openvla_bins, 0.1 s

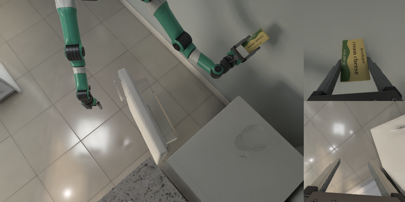R -379 44 1507, 0 33 95, 100 3 -1, 80. L 522 -300 1189, 79 -61 8, 62 78 -9, 66. Base. Camera 2056, 0 -33 -95

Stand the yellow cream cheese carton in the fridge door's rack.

128 128 128 128 128 128 255 116 135 128 151 143 133 201 128 128 128
